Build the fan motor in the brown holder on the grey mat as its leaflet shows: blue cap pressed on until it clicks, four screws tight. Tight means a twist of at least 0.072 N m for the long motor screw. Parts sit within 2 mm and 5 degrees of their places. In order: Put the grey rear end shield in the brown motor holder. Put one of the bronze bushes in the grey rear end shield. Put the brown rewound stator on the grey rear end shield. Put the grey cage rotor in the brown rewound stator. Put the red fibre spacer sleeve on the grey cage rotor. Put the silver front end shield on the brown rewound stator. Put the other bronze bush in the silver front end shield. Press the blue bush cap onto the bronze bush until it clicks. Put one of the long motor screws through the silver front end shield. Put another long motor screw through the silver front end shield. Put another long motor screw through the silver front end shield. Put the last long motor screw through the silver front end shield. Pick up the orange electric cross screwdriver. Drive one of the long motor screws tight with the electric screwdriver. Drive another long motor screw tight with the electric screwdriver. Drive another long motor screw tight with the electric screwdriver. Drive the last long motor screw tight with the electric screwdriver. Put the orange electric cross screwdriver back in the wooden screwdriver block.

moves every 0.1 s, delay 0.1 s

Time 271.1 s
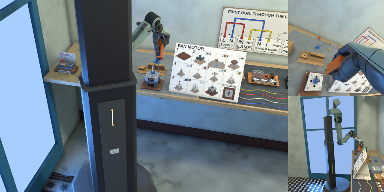C535 R524734706497600503557499582035t511527648i531579650m509583650r486552567e452725640

R500507500
R500508500
hold
R500508500499501500500
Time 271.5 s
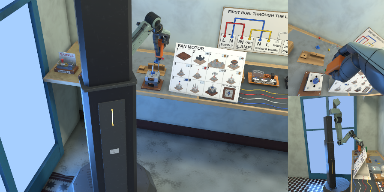C535 R524734706497600503557499582035t511527648i531579650m509583650r486552567e452725640

hold
R500508500
R500508500500500500500
Rt502531491
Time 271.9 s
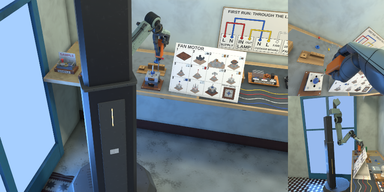C535 R524734706497600502558500581035t511527648i531579650m509583649r486552567e452725640

hold
R500508500
hold
hold
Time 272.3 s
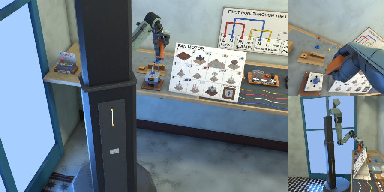C535 R524734706497600502558499582035t510527648i531578649m509583649r486552567e452725639

R500508499500501500500
hold
R500507500
hold
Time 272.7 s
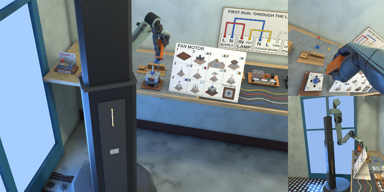C535 R524734706497600503558499581035t510527648i531578649m509583649r486552567e451725639

R500507500
hold
hold
R500507500
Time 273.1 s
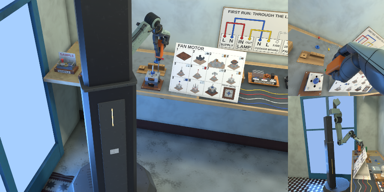C535 R524735706497600503559499581035t510527648i531578649m509583649r486552567e451725639

hold
hold
hold
hold
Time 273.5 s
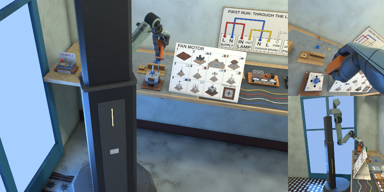C535 R524735706497600503558499581035t510526648i531578649m509583649r486552567e451725639

hold
hold
R501506499500502499500
Rt507532492i498492498
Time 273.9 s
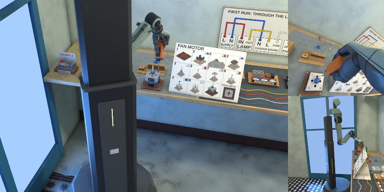C535 R524735706496600502557500582034t507526647i531576649m510583649r486552567e452725639

R502506499500503498500
hold
hold
R502507499
Rt508533492i498491497
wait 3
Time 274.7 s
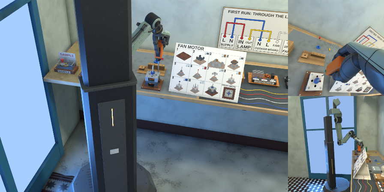C535 R524735706496600503557500582034t508526648i531576649m510583649r486552566e452725639

R501507500499503499500
Rt509533492
hold
R502508499500503498500
hold
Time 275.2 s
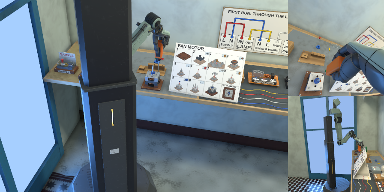C535 R524735706496600502558500582034t508526648i531576649m510583649r486552566e452725639

R501508499499503499500t514534491i498490496
hold
R501500501500500500500
hold
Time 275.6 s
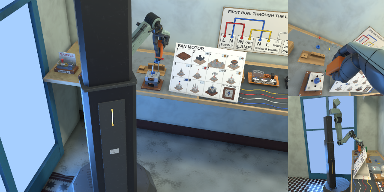C535 R524735706496600502558500581035t508525648i531576649m510583649r486552566e452725639

hold
Rt512533492
hold
R501500500500500499500
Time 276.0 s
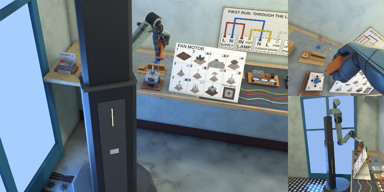C535 R524735706496600502557501582035t509526648i531577649m510583649r486552567e452725640

R501499500500495499500
R501498500500490499500
R500497500500488500500
R500497501501488500500t508532491i498487496
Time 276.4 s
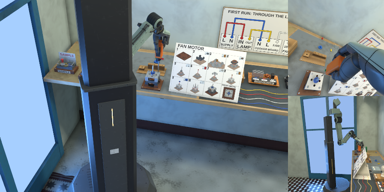C535 R524735706496600502549500587035t511526648i531578649m509583649r486552567e454725640

R499497501501488500500
R499497500500489500500t504531491i498485496
R500498500500490500500
R500499500500491500500
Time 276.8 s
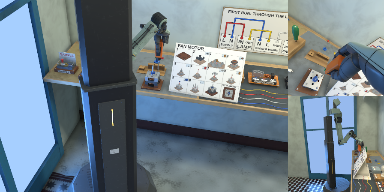C535 R524734706496600501532500595035t514527648i531580650m509583650r486552567e458724642

R500499499500493500500t503531492
R500499500500493500500
R499499500500494500500
R499499500500494501500
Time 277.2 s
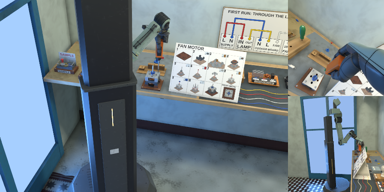C535 R524734706496600501520500598035t512527648i531579650m509583650r486552567e461724643

R500499500500495500500t504531492
R500498500500496500500
hold
Rt503531492
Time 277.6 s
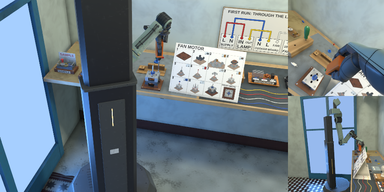C535 R524734706496600500512500599035t510526648i531578650m509583650r486552567e463723644

hold
hold
R497492501
R493485503
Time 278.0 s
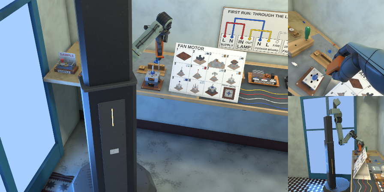C535 R524734706496600500512500599035t509526648i531578650m509583650r486552567e463723644

R482483509
R469485514500499500500
R459488519
R454492522
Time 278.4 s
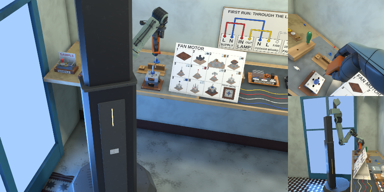C535 R516727710496600500511500599035t509526648i531578650m509583650r486552567e462723645

R452496522500500500500t503531491i499488496
R453498522
R453501523501500500500
R453503523
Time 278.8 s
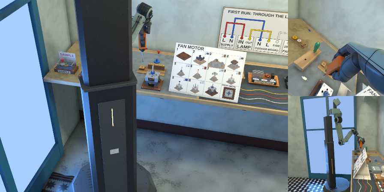C535 R495726720497600500511501599035t508526648i531577649m509583650r486552567e453725644

R453506522
R454508521
R460511519
R468514516
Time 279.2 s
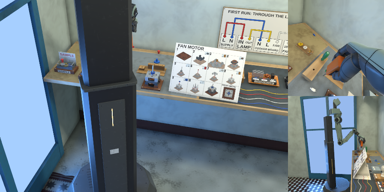C535 R475728730497600500512501599035t508527648i531577649m509583650r486552567e447725640

R479515510
R488513506
R495507502
R499502500
